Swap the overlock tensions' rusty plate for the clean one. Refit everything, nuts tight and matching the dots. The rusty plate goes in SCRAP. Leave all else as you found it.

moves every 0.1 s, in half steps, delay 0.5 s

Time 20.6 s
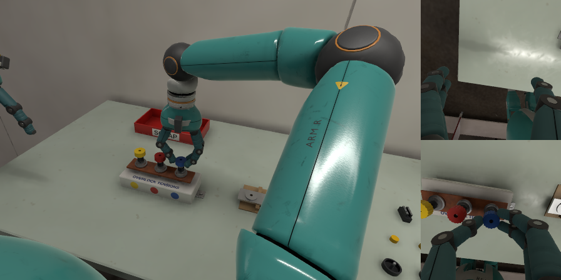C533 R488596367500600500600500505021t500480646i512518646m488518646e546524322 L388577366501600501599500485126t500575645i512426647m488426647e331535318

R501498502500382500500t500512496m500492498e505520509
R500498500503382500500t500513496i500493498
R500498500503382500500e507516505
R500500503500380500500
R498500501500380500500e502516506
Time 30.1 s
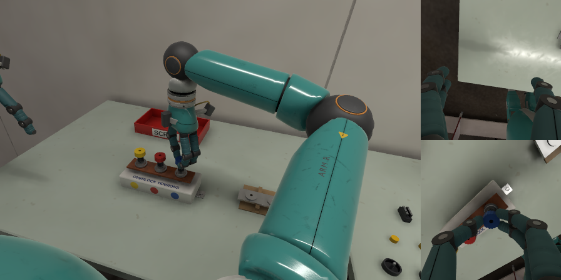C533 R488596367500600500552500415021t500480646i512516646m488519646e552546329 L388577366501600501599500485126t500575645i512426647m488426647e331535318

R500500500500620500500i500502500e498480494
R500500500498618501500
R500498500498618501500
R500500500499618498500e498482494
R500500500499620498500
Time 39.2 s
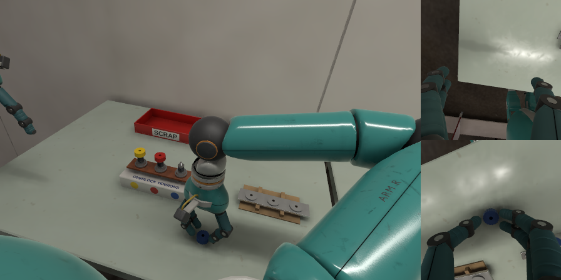C533 R504612329500600500420500560029t500476645i512522646m488523646e573540307 L388577366501600501599500485126t500575645i512426647m488426647e331535318

R458468558499598498500e449470542
R447486573500598500500e440478553
R443496581500596500500e434482555
R442500582500596500500e428482552
R442500582500596500500e426484546
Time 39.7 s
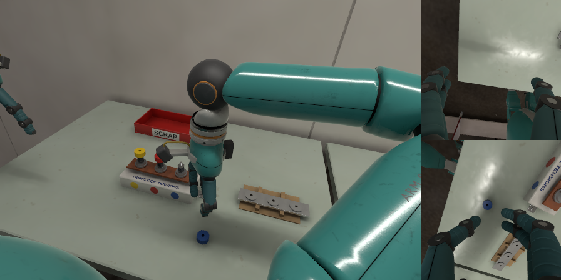C533 R500591334500600500496500600033t500475646i512524646m488525647e569529305 L388577366500600501599500485126t500575645i512426647m488426647e331535318

R443500581501594502500e425488542
R445504577501592502500e425494539
R456518562502588499500e437498531
R468532546502582499500e452504524
R484534524501558502500e475506514
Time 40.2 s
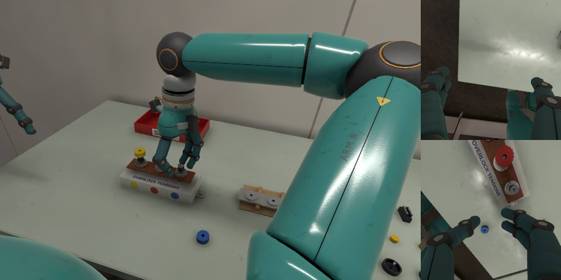C533 R487589353500600499570500571033t500474646i512524646m488525647e554525317 L388577366500600501599500485126t500575645i512426647m488426647e331535318

R495530507501532502500
R500518500
R502508499500502500500
hold
hold
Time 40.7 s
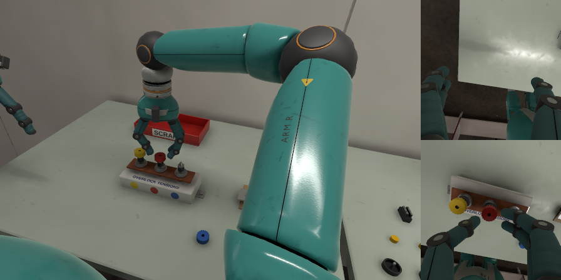C533 R475595371500600499600500494033t500474646i512524646m488525647e535524328 L388577366500600501599500485126t500575645i512426647m488426647e331535318

Rt500505500i500495500m500494500
R500500500500498500500
R500500500500496500500t500505500m500494500
R500500500500494500500t500505500i500495500m500494500
R500500500500484500500t500500499i500495500
R500500500500468500500t500504499i500498500m500497499
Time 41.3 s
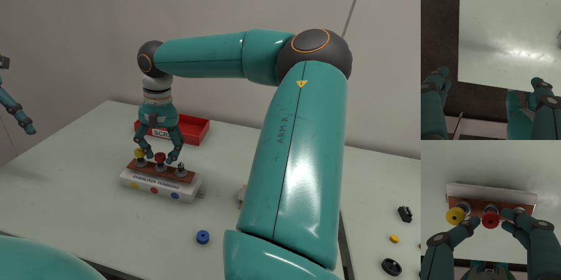C533 R475597371500600500599500489031t500475646i512523646m488524647e535525328 L388577366501600501599500485126t500575645i512426647m488426647e331535318

R502500499500432500500t500511496i500495498m500494497
R500498500503398500500t500517494i500490496m500490496e509520508
R501500502503384500500t500517493i500489495m500490495
R501498502502382499500t500517493m500489496e507520508
R501498502500382500500i500489496
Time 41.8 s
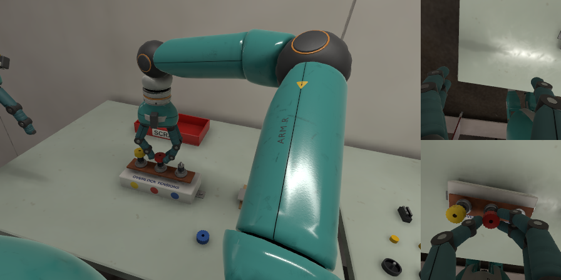C533 R475597371500600500600500503021t500479646i512517647m488516647e535526329 L388577366501600501599500485126t500575645i512426647m488426647e331535318

R501498502500380500500m500489496e504518507
R501498502501380502500t500517493
R501498502503380500500e507516505
R501498502503382500500
R498498501500382500500
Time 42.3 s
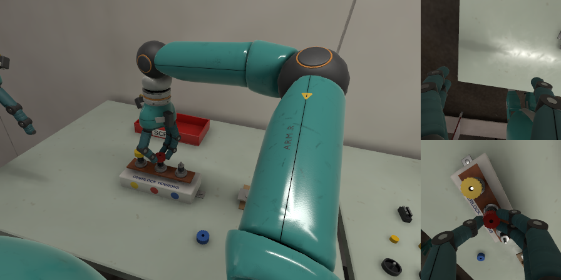C533 R475597370500600500548500588017t500482645i512516646m488515646e538532331 L388577366501600501599500485126t500575645i512426647m488426647e331535318

R500498500500380500500e502518506
R500498500501380502500t500514494i500490496m500490496
R500498500501382502500t500515494i500489496m500489496e501512504
R500498500502380499500
R499498498502380499500
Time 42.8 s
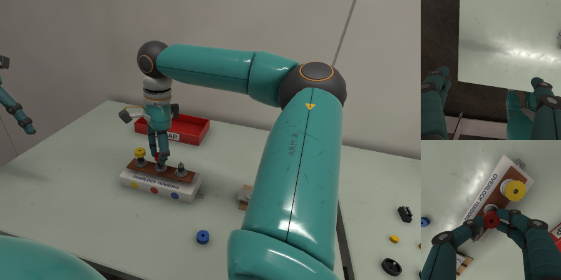C533 R475597371500600500451500587017t500482645i512516646m488515646e539536332 L388577366501600501599500485126t500575645i512426647m488426647e331535318

R499498498500380500500e503514503
R499498498500380500500
R499498498500382500500
R500498497501382502500e504512502
R500498497501380502500
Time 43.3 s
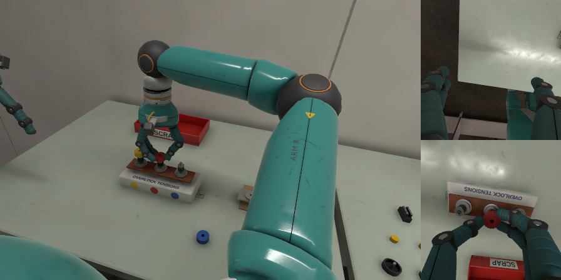C533 R475597371500600500400500494017t500482645i512516646m488516646e540541334 L388577366501600501599500485126t500575645i512426647m488426647e331535318

R500498497502380499500
R500498497502380499500e500512503
R503498497500382500500
R503498497500390500500e503506500
R503498497500430500500
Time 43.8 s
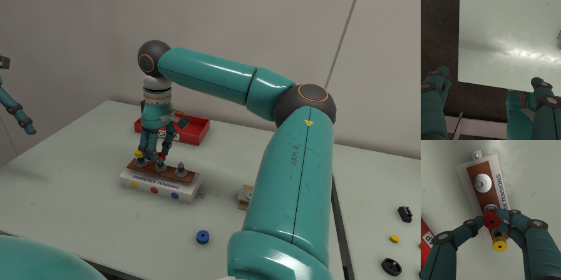C533 R475597371500600500473500404017t500482645i512516646m488515646e540546335 L388577366501600501599500485126t500575645i512426647m488426647e331535318

hold
R504498499500496500500t500514494i500490496m500490496
hold
Ri500491496m500491496
R500500500500500500500
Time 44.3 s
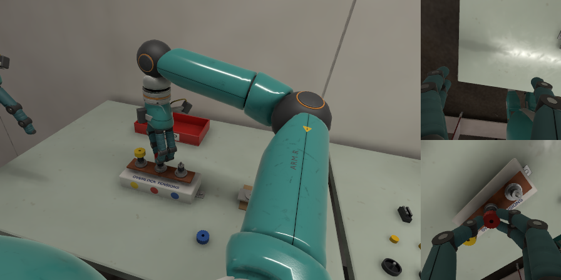C533 R475597371500600500564500423017t500482645i512516646m488515646e540549336 L388577366501600501599499485126t500575645i512426647m488426647e331535318

hold
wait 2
R503498497500504500500t500512495i500492497m500492497
R504498499500506500500t500505498i500496499m500496499
R504498499499506498500t500499500i500501500m500501500
R504498499499508498500t500498500i500502500m500502500
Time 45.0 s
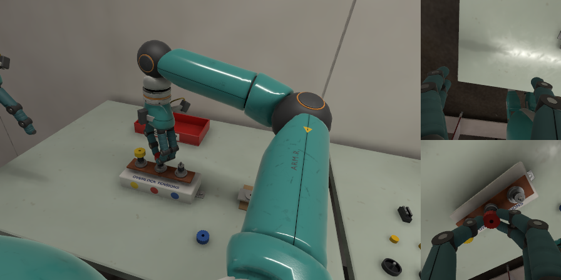C533 R475597371499600500566500425017t500482645i512516646m488515646e540549336 L388577366501600501599500485126t500575645i512426647m488426647e331535318

R502498499500518500500t500498500i500503500m500503500
R502500499500536500500
R500500500500570500500
R500500500499602498500t500501499e502488496
R500500500499616498500
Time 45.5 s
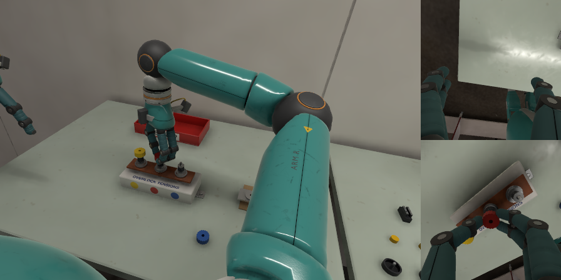C533 R475597371500600500563500422020t500479645i512517646m488516646e540549336 L388577366501600501599500485126t500575645i512426647m488426647e331535318

R500500500500618500500e497482497
R500500500500618500500
R500500500498618501500
R500500500498618501500e499484496
R500500500499618498500
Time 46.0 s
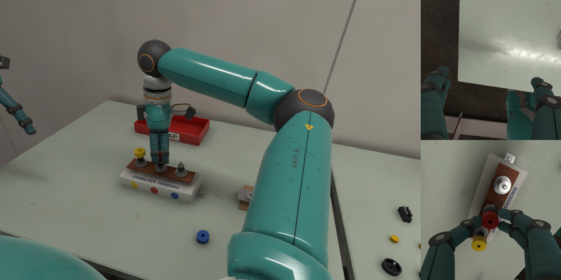C533 R475597371500600500494500400024t500478645i512519646m488519646e540547335 L388577366501600501599500485126t500575645i512426647m488426647e331535318

R500500500499618498500
R500500500498618501500e500484494
R501500502498618501500
R500498500500618500500e498480494
R500500500499618498500
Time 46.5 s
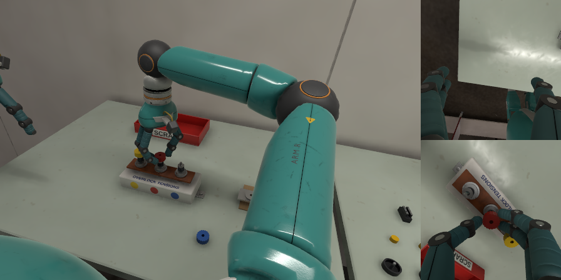C533 R475597371500600500408500461024t500478645i512519646m488519646e540543334 L388577366501600501599500485126t500575645i512426647m488426647e331535318

R500500500500618500500m500501500e498482494
R500500500500620500500
R500498500498618501500e496478493
R500500500498618501500
R500500500500618500500
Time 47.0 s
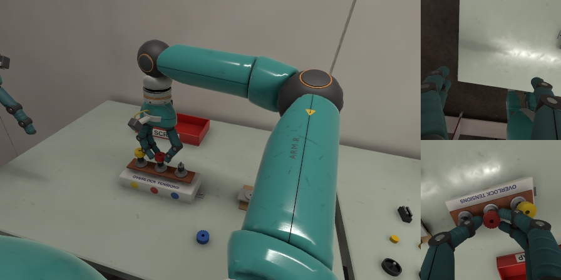C533 R475596371500600500424500565024t500478645i512519646m488519646e539538333 L388577366501600501599500485126t500575645i512426647m488426647e331535318

R500502500499618498500e491476492
R500500500497618500500
R498498501500620500500
R500500500500618500500e492478491
R500500500500618500500
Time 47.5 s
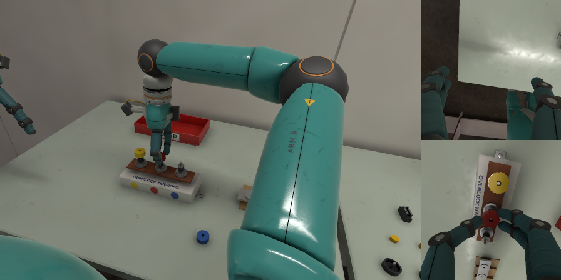C533 R475597371500600500526500597024t500478645i512519646m488520646e539533331 L388577366501600501599500485126t500575645i512426647m488426647e331535318

R500500500500610500500t500501501
R500500500500570500500e492484494
Rt500502500
hold
hold
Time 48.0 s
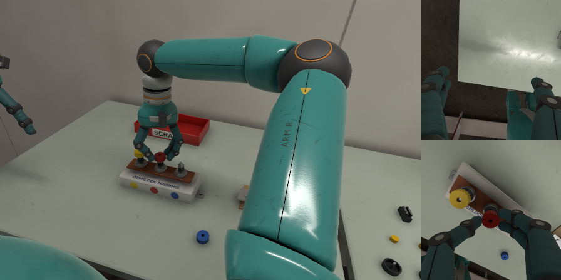C533 R475597371500600500598500520025t500478645i512519646m488520646e536527329 L388577366501600501599500485126t500575645i512426647m488426647e331535318

Rt500500501i500497501m500496500
R501500502500494500500t500499500
R501500502500482500500i500497500
R500500500500464500500t500504499i500500499m500500499
R500500500500430500500t500509497i500497498m500497498
R500500500500398500500t500508498m500497499e508516506
